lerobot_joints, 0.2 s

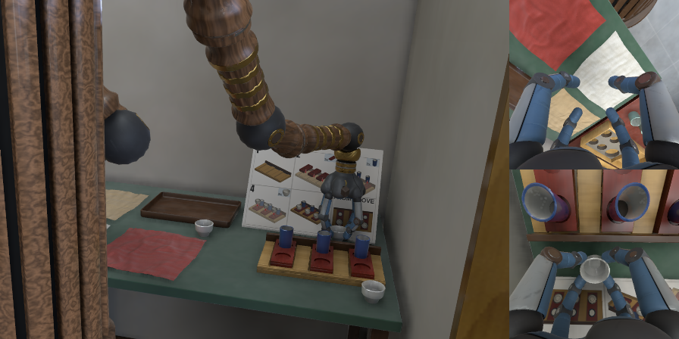R joints -4 40 35 50 -24 -89 -78, 754 -393 54, -9 -2 -100, 55 83 -7, 48, tips 0 -32 179, 33 0 179, 0 35 179, -33 0 178. L joints -73 42 110 129 -40 -107 -46, 449 301 199, 0 -1 -100, -98 -18 0, 79, tips 0 50 179, 49 0 179, 0 -49 179, -49 0 179. Torso joints 559. Base. Camera -587 -576 617, 91 31 -28, 34 -94 6
{"right_j1.pos": -3.6, "right_j2.pos": 39.7, "right_j3.pos": 34.5, "right_j4.pos": 50.2, "right_j5.pos": -24.5, "right_j6.pos": -89.2, "right_j7.pos": -78.3, "right_grip.pos": 24, "right_thumb_x.pos": 0.0, "right_thumb_y.pos": -32.2, "right_thumb_z.pos": 178.5, "right_index_x.pos": 33.4, "right_index_y.pos": -0.2, "right_index_z.pos": 178.5, "right_middle_x.pos": 0.1, "right_middle_y.pos": 34.9, "right_middle_z.pos": 178.8, "right_ring_x.pos": -33.1, "right_ring_y.pos": 0.3, "right_ring_z.pos": 178.3, "left_j1.pos": -73.0, "left_j2.pos": 41.5, "left_j3.pos": 110.1, "left_j4.pos": 128.8, "left_j5.pos": -40.1, "left_j6.pos": -107.1, "left_j7.pos": -46.4, "left_grip.pos": 40, "left_thumb_x.pos": 0.0, "left_thumb_y.pos": 49.6, "left_thumb_z.pos": 179.2, "left_index_x.pos": 49.0, "left_index_y.pos": 0.0, "left_index_z.pos": 178.7, "left_middle_x.pos": 0.0, "left_middle_y.pos": -49.0, "left_middle_z.pos": 178.7, "left_ring_x.pos": -49.1, "left_ring_y.pos": 0.0, "left_ring_z.pos": 178.7, "t1.pos": 559.2, "forward.pos": 0.0, "left.pos": 0.0, "turn_left.pos": 0.0}

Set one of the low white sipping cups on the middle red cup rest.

{"right_j1.pos": -4.2, "right_j2.pos": 39.6, "right_j3.pos": 34.2, "right_j4.pos": 53.8, "right_j5.pos": -24.2, "right_j6.pos": -92.9, "right_j7.pos": -79.2, "right_grip.pos": 17, "right_thumb_x.pos": 0.0, "right_thumb_y.pos": -24.0, "right_thumb_z.pos": 174.8, "right_index_x.pos": 21.6, "right_index_y.pos": 0.0, "right_index_z.pos": 174.0, "right_middle_x.pos": 0.2, "right_middle_y.pos": 21.6, "right_middle_z.pos": 173.0, "right_ring_x.pos": -22.0, "right_ring_y.pos": 0.2, "right_ring_z.pos": 173.4, "left_j1.pos": -73.0, "left_j2.pos": 41.5, "left_j3.pos": 110.1, "left_j4.pos": 128.8, "left_j5.pos": -40.1, "left_j6.pos": -107.1, "left_j7.pos": -46.4, "left_grip.pos": 41, "left_thumb_x.pos": 0.0, "left_thumb_y.pos": 49.6, "left_thumb_z.pos": 179.3, "left_index_x.pos": 49.4, "left_index_y.pos": 0.0, "left_index_z.pos": 178.8, "left_middle_x.pos": 0.0, "left_middle_y.pos": -49.4, "left_middle_z.pos": 178.8, "left_ring_x.pos": -49.4, "left_ring_y.pos": 0.0, "left_ring_z.pos": 178.7, "t1.pos": 559.3, "forward.pos": 0.0, "left.pos": 0.0, "turn_left.pos": 0.0}
